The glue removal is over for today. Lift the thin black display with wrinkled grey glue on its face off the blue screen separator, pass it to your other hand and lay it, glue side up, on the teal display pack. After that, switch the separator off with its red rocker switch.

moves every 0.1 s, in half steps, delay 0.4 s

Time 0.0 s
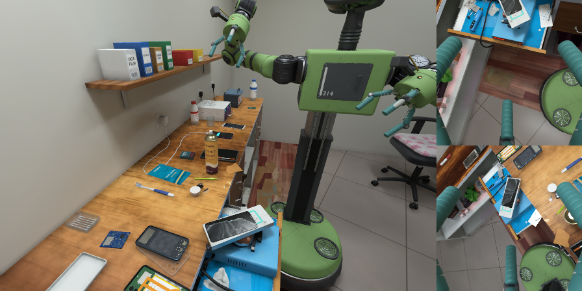C528 R506513430465564431413505549102e518518525 L602549375423563489470480593102e697561375

hold
R495514491505498501500 L485510497497502499500
R488536479512496505500 L459526493492504498500
R480566461524492509500 L427548489485506497500
R470592444532490512497 L399566482480508498497
R465608435539488515500 L382578480476510498500
R463616431540488516500 L374584478475512496496
R464616433540486516500 L372588479473512497500
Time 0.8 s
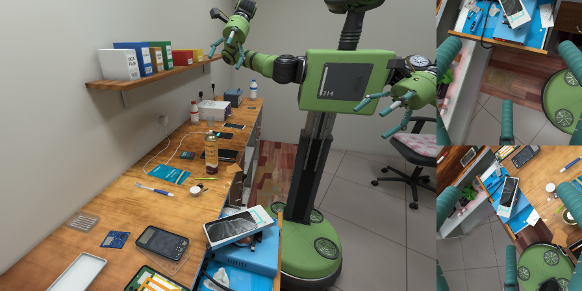C528 R505516429465565433412502548102e517518525 L600551374423563488471482594102e695561375

R464618433540486516500 L373588481473512497500
R464618433541486515500 L372590482473512497500
R464620433541486515496 L372590482473512497500
R464620433541488515500 L372592479473512497500
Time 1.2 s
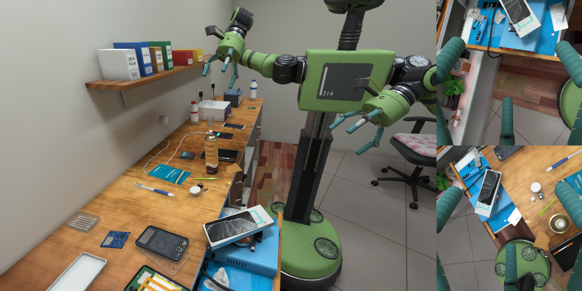C528 R500532419463575445410487542099e511515517 L582562371424563485476494597097e684567374

R465620435540488516500 L375594480473512497497
R466620437541488518500 L376594481471512498500
R465620439542488517500 L378596480470512496496
R466622441542486517500e497606386 L379598482470512496500
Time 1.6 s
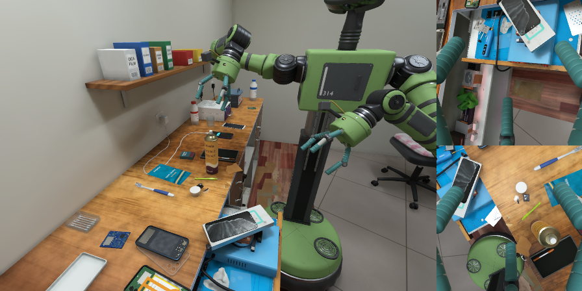C528 R494550409461583459409471530095e500517501 L562576368424562481483508598097e670572376

R466622441542486517497e508594394 L382600480473512497500
R471616445540486516500e514574404 L391598482475512496497
R476606454534488515500 L406592485477510497500
R483588466529490514500 L428580488480508498500
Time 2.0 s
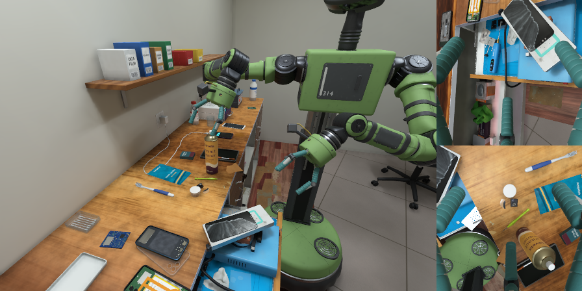C528 R488568399456586475410459516095e494534481 L543590365424560477489523597097e656574379

R487570477522492510500 L451568491484506500500
R492548486516494507500 L472550495488504500500
hold
hold
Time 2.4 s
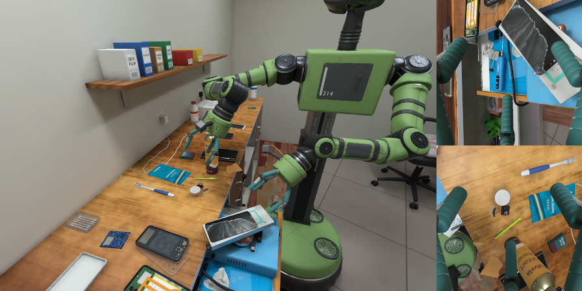C528 R484586391450586490413450500092e495547465 L527605363423559474496535594092e641574385

hold
hold
L498504501
L493522504
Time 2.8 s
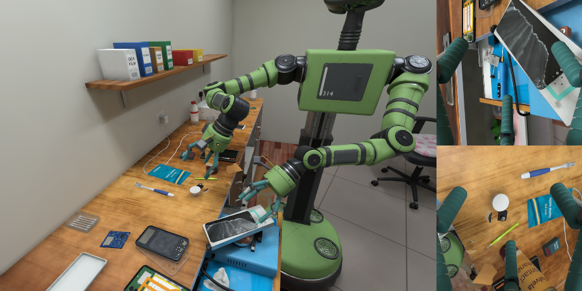C528 R482594389447585496415447493092e497552459 L522613362423557472498541591092e635574389

L486542508
L484556509
L488560507500500500496
L493550504
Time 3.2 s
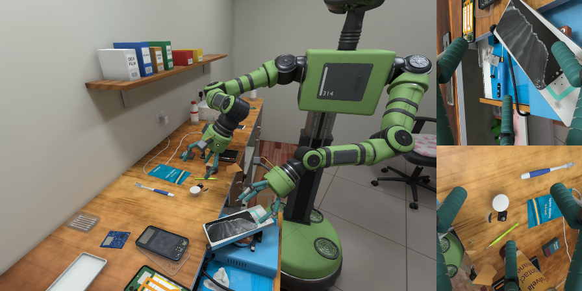C528 R482594389447585496415447493092e497552459 L522613362423557472498541591092e634574390

L499536503500500500492
hold
L504510502500500500494
L505506501
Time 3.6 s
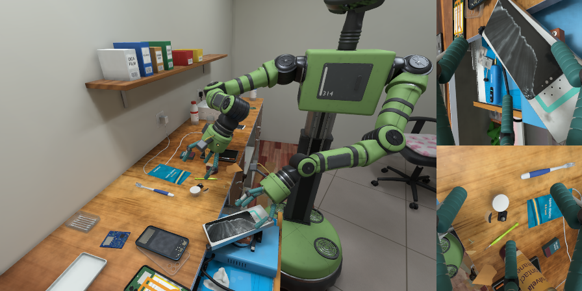C528 R482594389447585496415447493092e497552459 L519621363423557472498541591088e631575393

hold
hold
hold
L503508498502500499496
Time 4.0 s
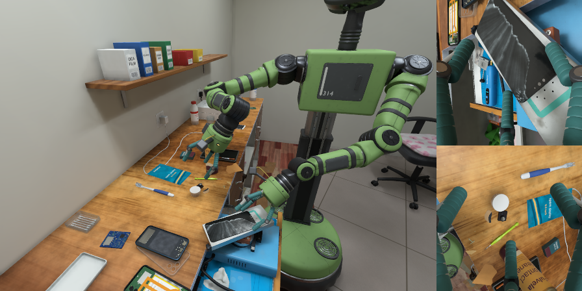C528 R483594389447585496415447493092e497552459 L519624363423557472498541591081e630576395

L503508498502500499490
hold
hold
hold
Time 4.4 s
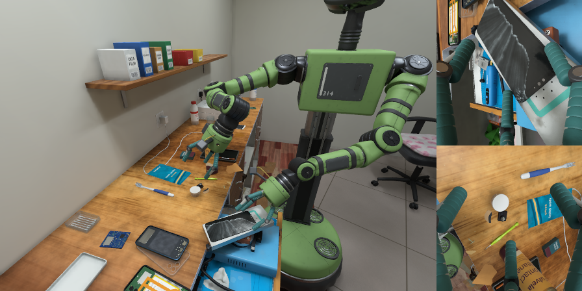C528 R483594389447585496415447493092e497552459 L520624364422557472498541591080e630577395

hold
hold
L503488501
L502466508501502497500
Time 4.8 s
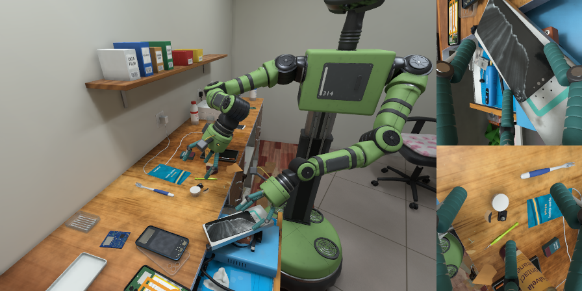C528 R483594389447585496415447493092e497552459 L520624364422557473498541591079e631577395

L498438524502510499500
L493416548500518500500
L490412579500526500500
L488418604498530501500
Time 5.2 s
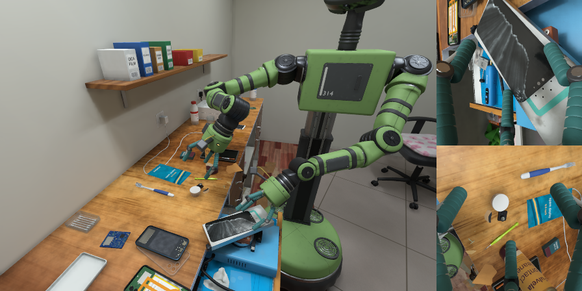C528 R482594389447585496415447493092e497552459 L520624364423557473498541591079e631577395

L488434611500530500500
L489450608500526500500
L490466591500522500500
L492478574500518500500
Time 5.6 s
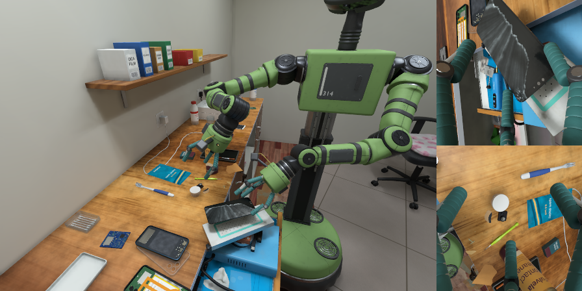C528 R483594389447585496415447493092e497552459 L519612371421558480506541591079e634575391

L495486547
hold
hold
hold
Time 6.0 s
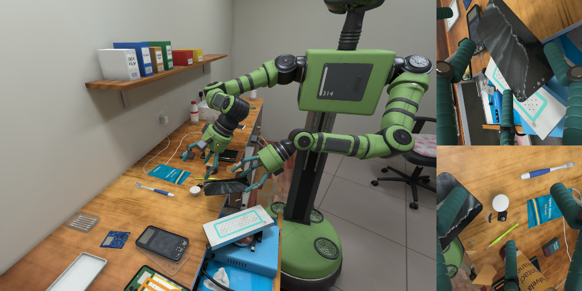C528 R482594389447585496415447493092e497552459 L518604387419557491519541589079e634574390

hold
R507522500
R513544499
R518560499499500498500
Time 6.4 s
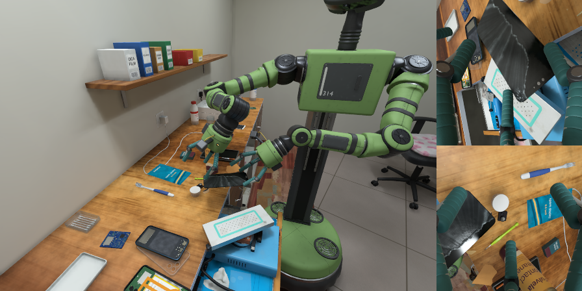C528 R482594389447585496415447493092e497552459 L517603391418558494522541589079e633574390

R513560499499500498497
R509548499
R504536500499500498493
R504520500
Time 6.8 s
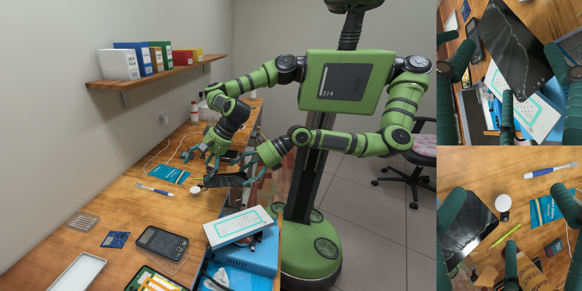C528 R484597389447585496415447493092e497553459 L517603392418558494522541589079e633574390

R504512500500498500494
R505504501
R505502501
hold
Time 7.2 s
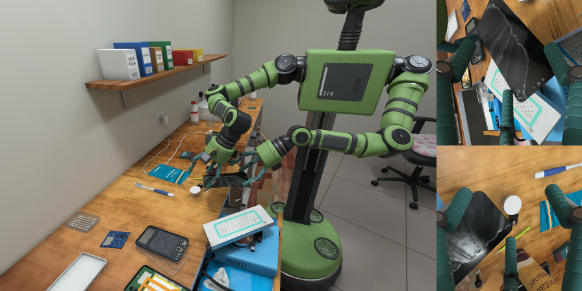C528 R485605389448585495415448493083e498556459 L517603391418558494522541589079e633574390

hold
hold
R502500499502500499489
hold
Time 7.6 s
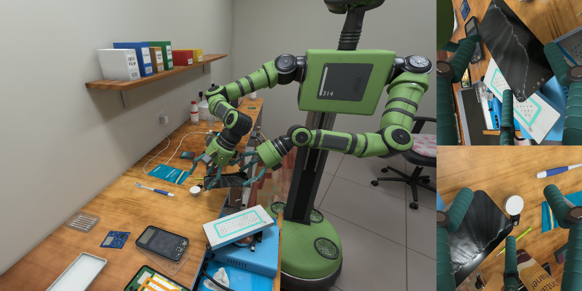C528 R485606389448585495415448493080e499556459 L517603392419558493522541589079e633574390

R502500499
hold
L498500501
R500500500500500500500
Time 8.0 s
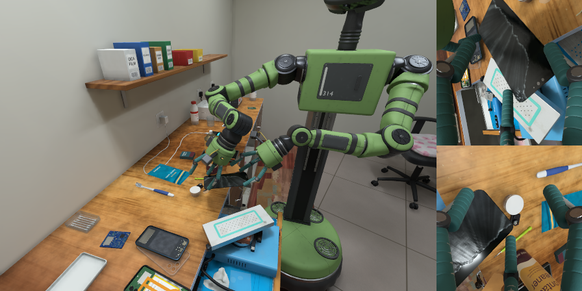C528 R486606389448585495415448493079e499556459 L517603391419558494522540589079e633574390

R500500500
L500500500500500500490
hold
hold
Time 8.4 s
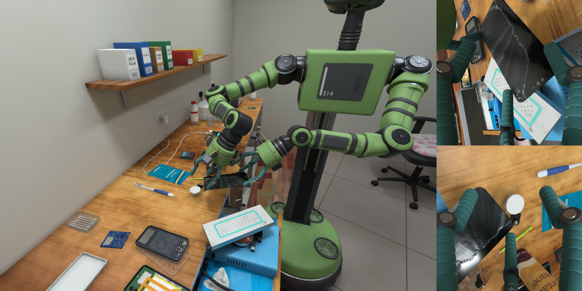C528 R486606389448585495415448493069e499556459 L517603391418558493522541589078e633574390

hold
hold
R500500500500500500523
hold
hold
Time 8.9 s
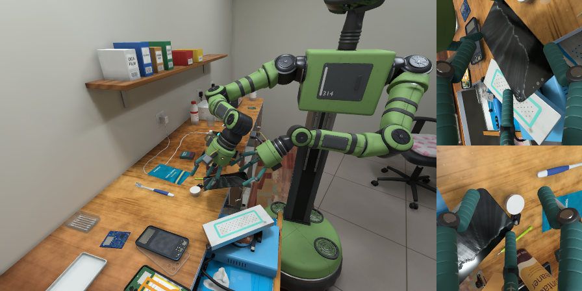C528 R486606389448585496415448493069e499556459 L517603392418558494522541589078e633574390

hold
R500490500
R500472500
R500452500
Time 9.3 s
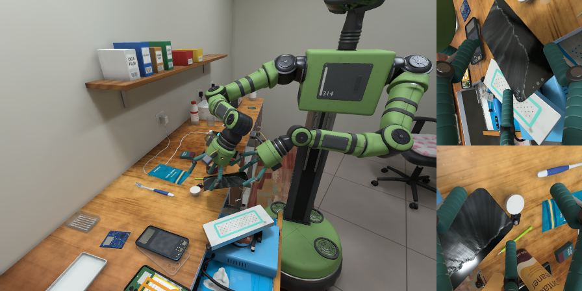C528 R486606389448585496415448493092e499556459 L517603392418558494522541589078e633574390

R500440500
R500446500
R500464500
hold
hold
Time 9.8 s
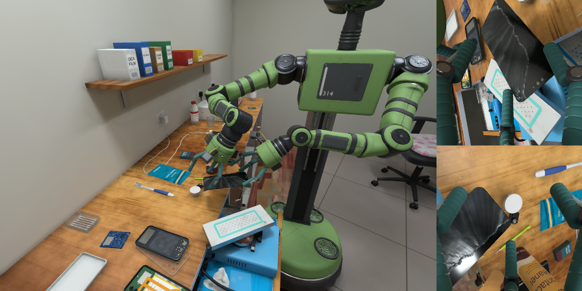C528 R486603389448585496415448493092e498555459 L517603392418558494522541589078e633574390

R500498500
hold
hold
R496522500500500496500
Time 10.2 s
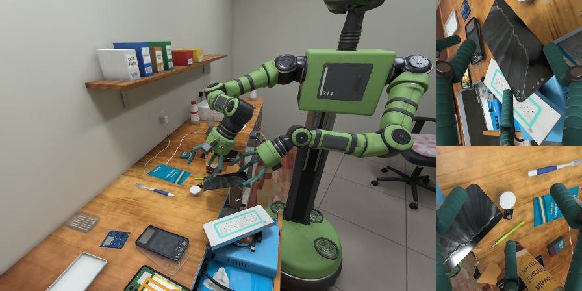C528 R486596389448585495415448493092e498553459 L517603392418558494522541589078e633574390

R490546499500500493500
R490562499501500490500
R493564500501498490497
R497552499502498492500
R502536499501498495492
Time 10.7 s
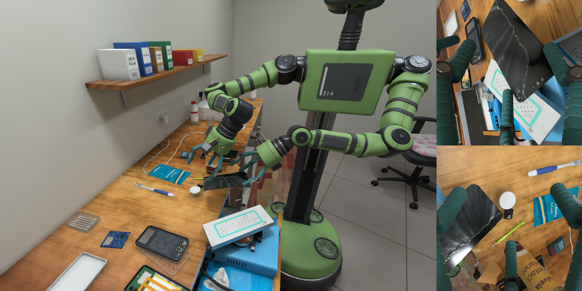C528 R486597389449586495414449493092e498553459 L517603392418558494522541589078e633574390

R504520500
R505510501499500498494
hold
R504502500
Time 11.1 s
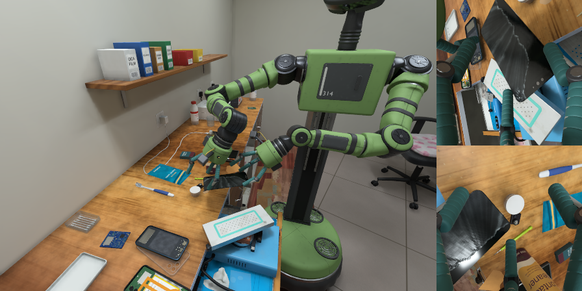C528 R484606389453588496412453492086e498555460 L517603392418558494522541589078e633574390

hold
R503500501500500500488
R503500501
hold
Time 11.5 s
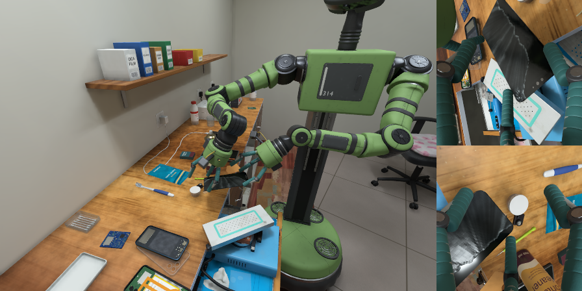C528 R485608389454589496412454492081e498556460 L517603392419558494522541589078e633574390

hold
hold
hold
hold
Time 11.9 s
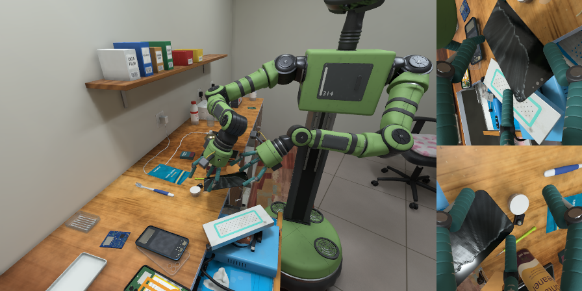C528 R485608389454589496412454492077e498556460 L517603392419558494522541589078e633574390

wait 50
L500500500500500500518
hold
hold
R500500500 L500500500
L500500500500500500496
R485498506500502500500 L521502500
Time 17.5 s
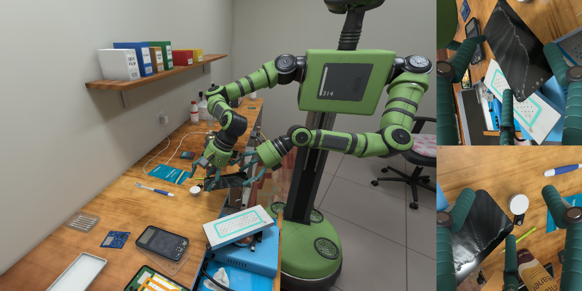C528 R485608389454589496412454492077e498556460 L517603392418558494522541589080e633574390

R459494517500504500500 L552504498
R430490538501510502500 L586512489500502500500
R408490560501516502500 L609522481500506500494
R397492578500522504500 L618536469499508498500e617512458
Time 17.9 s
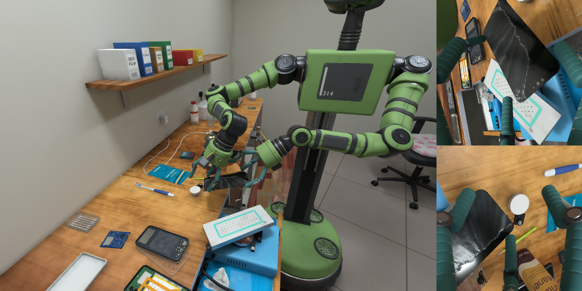C528 R485608389454589496412454492077e498556460 L517603392418558494522541589093e633574390

R393494590500526504500 L619548461501510497488
R391496595500526504500 L612560454501510497500
R391500600500526504500 L606568448501512497484
R394502600500526504500 L600576445501512497500
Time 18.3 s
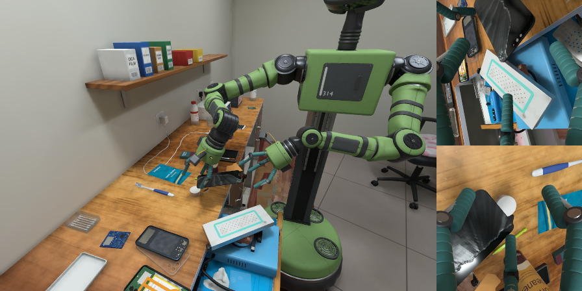C528 R477607393453589498412453495077e497553464 L527604390418558494523541588085e643577386

R395504602500526504500 L595582441501512497484
R398508603500528504500 L588588440501510497500
R399512605500528504500 L581594440501510497487
R402518603500526504500 L568598442501510497500
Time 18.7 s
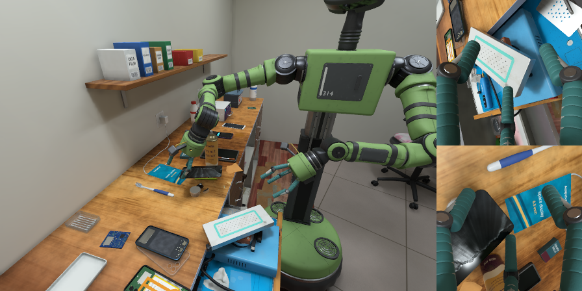C528 R461607407452588505413452507077e495547473 L544612384419558499528541587063e661577381

R407522600500524504500 L558602444498510497500
R414528591500522504500 L542600448498508497500
R423534583500522504500 L526598457498508497500
R438540568501520502500 L510590473
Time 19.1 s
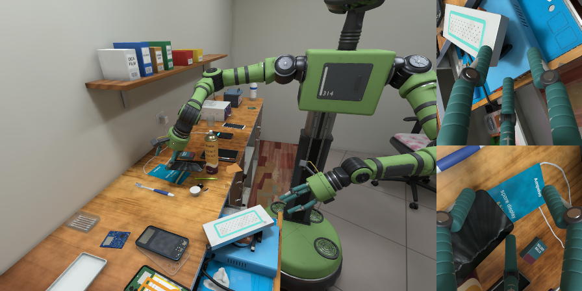C528 R445608423451586512416450520077e494541480 L558625375420560504534540585037e672574378

R456544548501516502500 L498576489500506500500
R473540529501512502500 L492558498
R487528517 L494534501500504500500
R495514507
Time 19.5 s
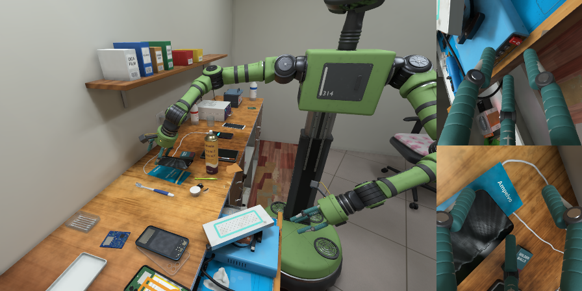C528 R431612438451585518420448530077e495539483 L566641367421561508539539583036e672575378

hold
hold
L500502500
hold
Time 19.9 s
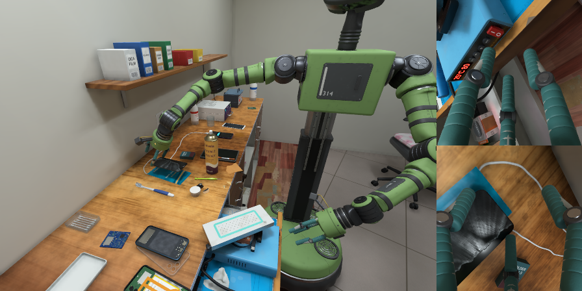C528 R425618444452585522423447536077e495543481 L565651365422561510541539582036e666583385

hold
hold
hold
R500500500
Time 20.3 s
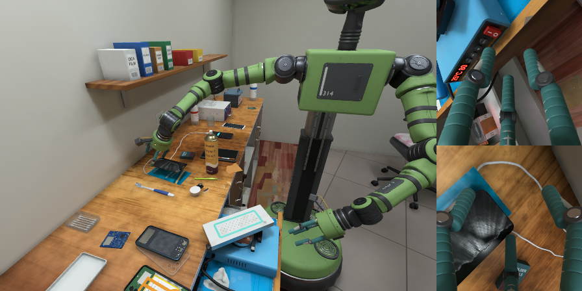C528 R425619444452585523423447536077e495544480 L565652366422561511542539582036e666583385

hold
hold
hold
hold
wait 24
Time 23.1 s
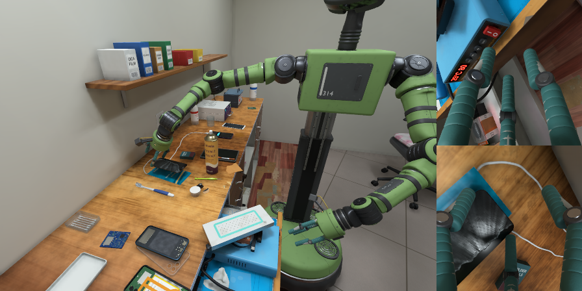C528 R425619444452585523423447536077e495544480 L565652366422561510542539582036e666583385

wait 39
R497520499501498502500
R496542500502498503500
R496558500503498505500
R496558500
R497546499500498504500
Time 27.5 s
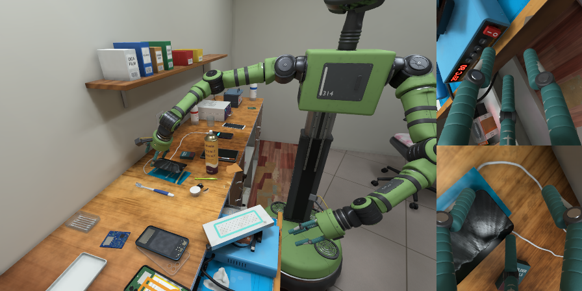C528 R425619444452585523423447536077e495544480 L565652366422561510542539582036e666583385

R499532498
hold
R500508500501500502518
hold
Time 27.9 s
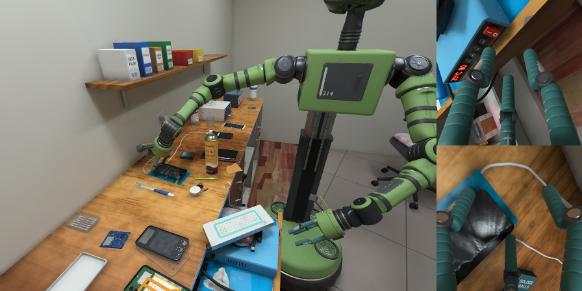C528 R425627444450584523424445535077e496548478 L565652366422561510542539582036e666583385

R500508500500500500500
hold
R500496500
R502474499
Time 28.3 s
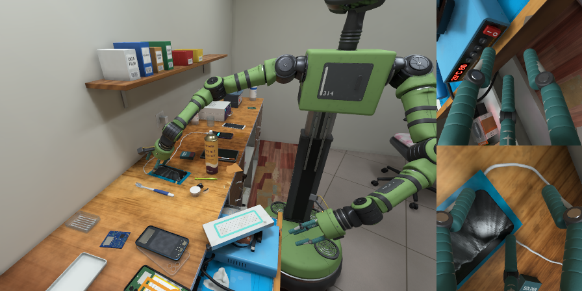C528 R424629444449583523425444534080e496551477 L565652366422561510542539582036e666583385

R505442497500500500503
R515404494
R528378488500500500503
R536378486
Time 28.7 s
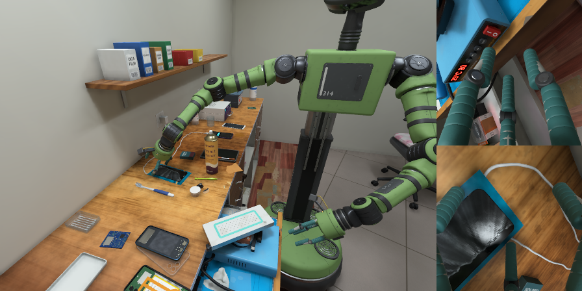C528 R424630444449583523425444534096e496551477 L565652366422561510542539582036e666583385

R539396484
R530432487
hold
hold
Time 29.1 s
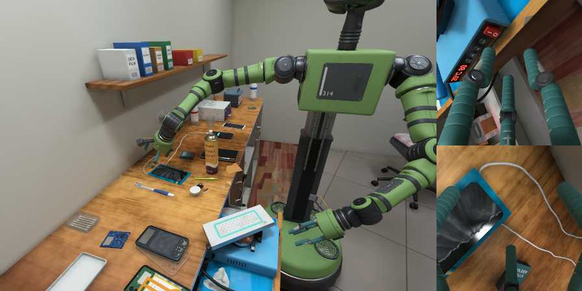C528 R427616443449583523425444534102e495543481 L565652366422561511542539582036e666583385

R500496500
hold
hold
L489516504
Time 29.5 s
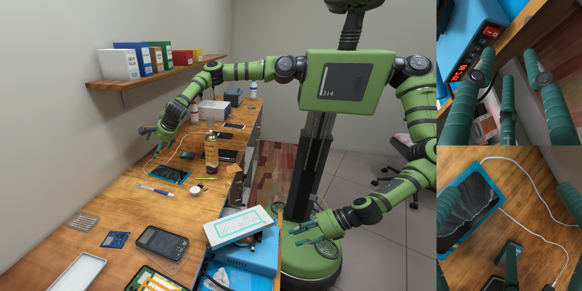C528 R431605441449583523425444534102e495535485 L565652366422561511542539582036e666583385

L476532511
L470540515
L470536515
L475534512
L477530509
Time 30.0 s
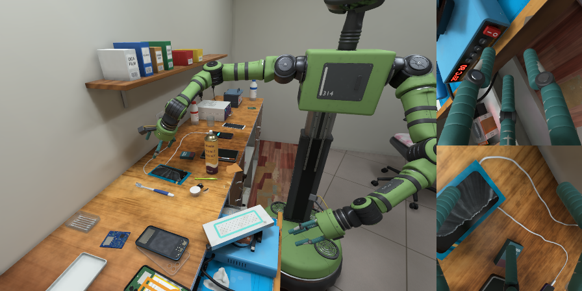C528 R431605441449583523425444534102e495535485 L565652365422561510542539582036e665583385

L482524506
L490512503
L502494499
L516476495499500498517
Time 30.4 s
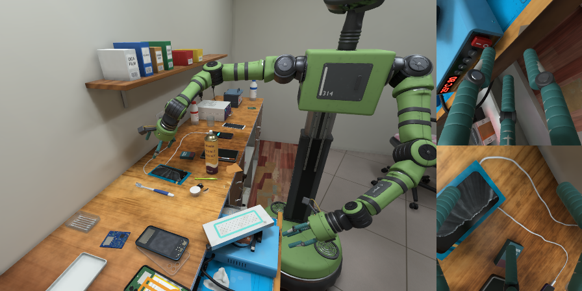C528 R431605441449583523425444534102e495535485 L561658368422561511542539582036e658586390

L534448487
L550424483498498501540
L554408485501500502532
L555406487500500500530
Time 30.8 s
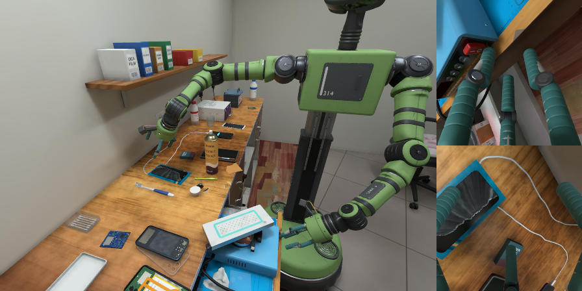C528 R431605441449583523425444534102e495535485 L559660368422561511542539582036e654587392

L545412490
L536426491
L525450495e536460475
Le517478486
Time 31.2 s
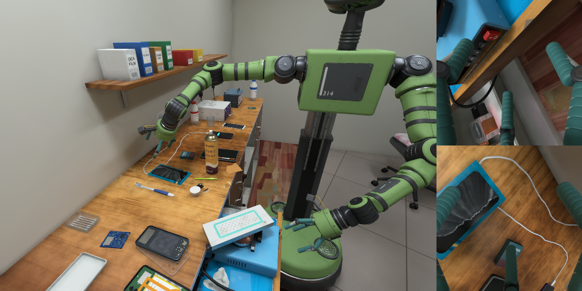C528 R431605441449583523425444534102e495535485 L565651366422562509541540582084e666582385

hold
hold
L500500500
hold
